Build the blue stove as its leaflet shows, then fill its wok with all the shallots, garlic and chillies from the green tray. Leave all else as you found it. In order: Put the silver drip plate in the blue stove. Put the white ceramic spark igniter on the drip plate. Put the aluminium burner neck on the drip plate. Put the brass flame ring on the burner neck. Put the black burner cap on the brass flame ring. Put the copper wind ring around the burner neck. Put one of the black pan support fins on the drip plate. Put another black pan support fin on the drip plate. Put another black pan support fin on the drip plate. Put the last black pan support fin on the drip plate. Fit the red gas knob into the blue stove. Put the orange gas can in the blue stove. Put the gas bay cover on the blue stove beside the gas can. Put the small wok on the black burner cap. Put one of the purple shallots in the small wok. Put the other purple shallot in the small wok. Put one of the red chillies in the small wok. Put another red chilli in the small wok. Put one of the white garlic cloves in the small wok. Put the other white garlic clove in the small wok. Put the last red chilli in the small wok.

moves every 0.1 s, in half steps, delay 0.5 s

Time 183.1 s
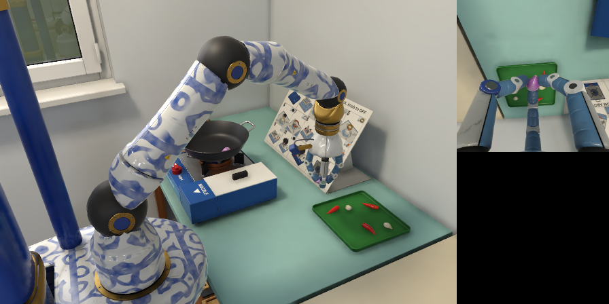C530 R556642458501600500523500597017t500483646i515509646m486508646e494547414

R386502585501500503500
R385512587
R386522585
R389534582
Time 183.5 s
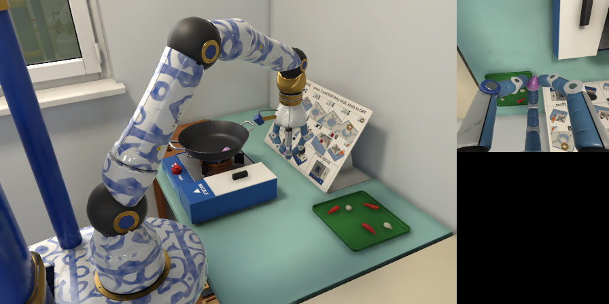C530 R535629475501600500523500597017t500484646i515509646m486508646e482540418

R389542582
R393550582
R397554577
R411552567
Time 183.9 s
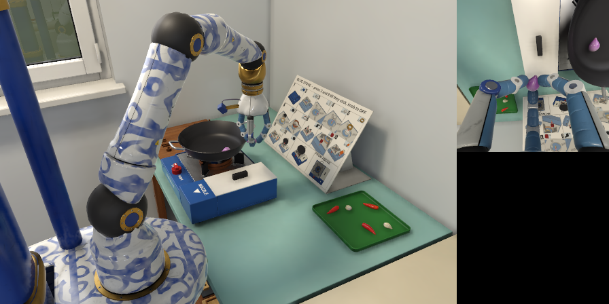C530 R511629493500600500523500597017t500484646i515509646m486508646e475540425

R431548552i492495496m508494495
R458546530
R483542511
R497526501
